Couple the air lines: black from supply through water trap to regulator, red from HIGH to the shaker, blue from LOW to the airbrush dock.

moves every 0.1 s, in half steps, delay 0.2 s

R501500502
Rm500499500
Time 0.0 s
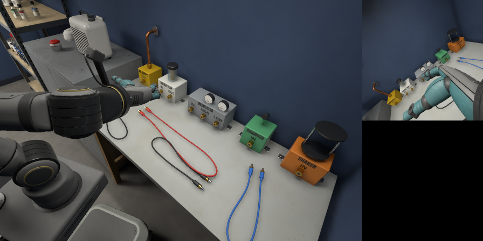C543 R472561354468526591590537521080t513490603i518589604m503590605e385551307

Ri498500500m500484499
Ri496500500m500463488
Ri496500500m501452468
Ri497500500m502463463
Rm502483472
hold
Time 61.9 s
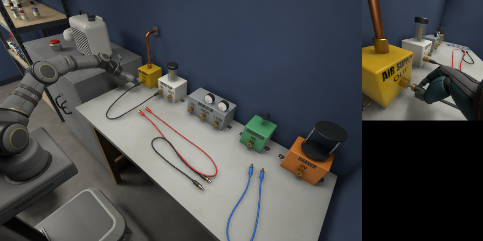C543 R439648488536582544578500437001t511531604i514551606m505537553e369593413

R507500505
hold
hold
hold
R504500503500500500500
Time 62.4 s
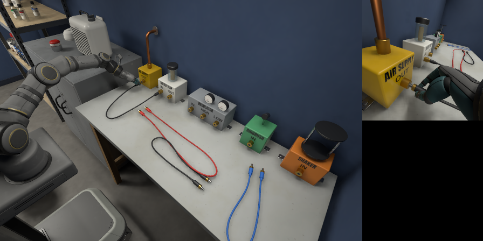C543 R439648489536583544578500437001t511531604i513551606m505537553e370594413

hold
Rt508526488i506472487
Rt504513495i503486495
R504500498t500499500i500501500
R496500491504502496500
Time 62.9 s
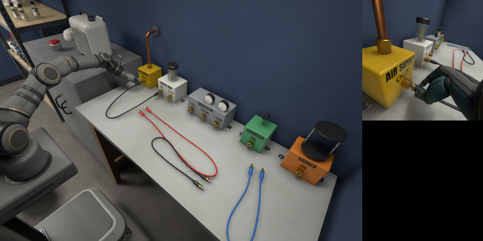C543 R439648489536583544578500437001t512531604i513551606m505537553e370595413

R487500478513508489500t500498500i499501500
R482500473516508487500t500498500i499501500
Rt500497500i500502500
R495498489506504495500t500492500i500506499m500500502
Ri500504499m500499506
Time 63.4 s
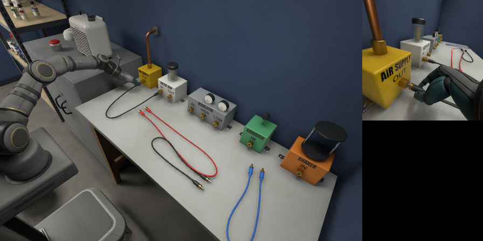C543 R438648487540579547576500435005t512528604i512554606m505537553e365591413

Rt501495500m500499504
Rm500498505
Rt501498500i505501500m500495505
Rt500498500m500499509
Rm499505515
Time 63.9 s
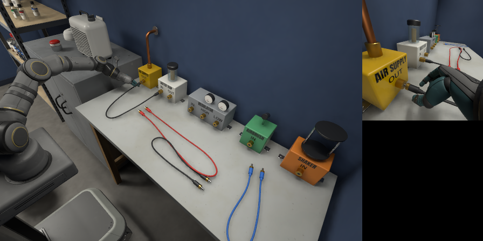C543 R437648486543576548575500434014t512521604i513559605m505536557e363590412

Rm499507515
Rm499509515
Rm500512514
Rm499513513
Rm500511511
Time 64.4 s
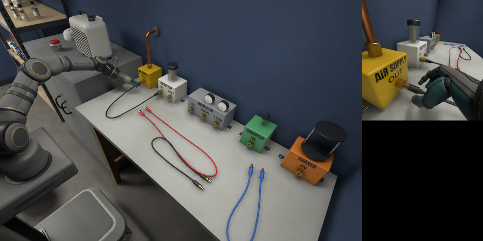C543 R437648486543577548575500434018t513519604i517560606m504540576e363590412

Rm500508509
Rm500505507
Rm500505507
Rm500505506
Rm500505506
